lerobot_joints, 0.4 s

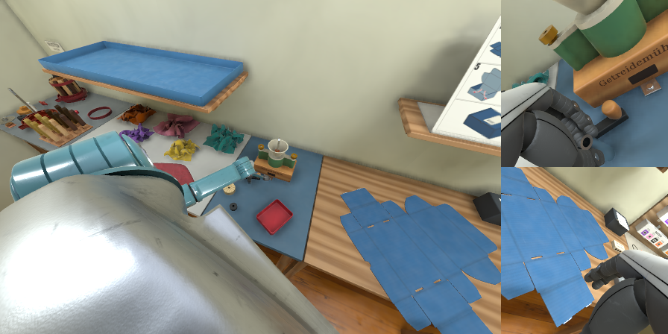R joints -13 42 9 115 36 -63 12, 385 -398 155, 0 0 -100, 100 0 0, 96, tips 15 -12 123, 21 106 124, 4 106 125. L joints -1 28 -7 95 -4 -67 59, 407 411 45, 0 0 -100, -72 -69 0, 14, tips 16 -32 124, 24 -62 125, 6 -60 125. Torso joints 447. Base. Head 47 50. Camera 82 56 699, 44 47 -77, 73 -68 0
{"right_j1.pos": -13.0, "right_j2.pos": 42.1, "right_j3.pos": 8.7, "right_j4.pos": 115.5, "right_j5.pos": 36.0, "right_j6.pos": -62.8, "right_j7.pos": 12.1, "right_grip.pos": 100, "right_thumb_x.pos": 15.0, "right_thumb_y.pos": -12.0, "right_thumb_z.pos": 123.1, "right_index_x.pos": 21.2, "right_index_y.pos": 105.6, "right_index_z.pos": 124.3, "right_middle_x.pos": 4.0, "right_middle_y.pos": 106.3, "right_middle_z.pos": 125.3, "left_j1.pos": -1.3, "left_j2.pos": 27.6, "left_j3.pos": -6.7, "left_j4.pos": 95.2, "left_j5.pos": -4.3, "left_j6.pos": -66.7, "left_j7.pos": 59.4, "left_grip.pos": 14, "left_thumb_x.pos": 15.8, "left_thumb_y.pos": -32.0, "left_thumb_z.pos": 124.4, "left_index_x.pos": 23.9, "left_index_y.pos": -61.7, "left_index_z.pos": 125.3, "left_middle_x.pos": 6.0, "left_middle_y.pos": -59.7, "left_middle_z.pos": 125.1, "t1.pos": 446.9, "forward.pos": 0.0, "left.pos": 0.0, "turn_left.pos": 0.0, "pan.pos": 46.9, "tilt.pos": 50.0}

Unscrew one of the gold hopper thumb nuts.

{"right_j1.pos": -13.0, "right_j2.pos": 42.1, "right_j3.pos": 8.7, "right_j4.pos": 115.5, "right_j5.pos": 36.0, "right_j6.pos": -62.8, "right_j7.pos": 12.1, "right_grip.pos": 100, "right_thumb_x.pos": 15.0, "right_thumb_y.pos": -12.0, "right_thumb_z.pos": 123.1, "right_index_x.pos": 21.2, "right_index_y.pos": 105.6, "right_index_z.pos": 124.3, "right_middle_x.pos": 4.0, "right_middle_y.pos": 106.3, "right_middle_z.pos": 125.3, "left_j1.pos": -1.8, "left_j2.pos": 28.9, "left_j3.pos": -5.8, "left_j4.pos": 99.4, "left_j5.pos": -2.4, "left_j6.pos": -70.0, "left_j7.pos": 57.9, "left_grip.pos": 25, "left_thumb_x.pos": 15.7, "left_thumb_y.pos": -26.2, "left_thumb_z.pos": 124.4, "left_index_x.pos": 23.9, "left_index_y.pos": -66.1, "left_index_z.pos": 125.3, "left_middle_x.pos": 6.0, "left_middle_y.pos": -67.2, "left_middle_z.pos": 125.1, "t1.pos": 446.9, "forward.pos": 0.0, "left.pos": 0.1, "turn_left.pos": 0.0, "pan.pos": 46.8, "tilt.pos": 50.0}
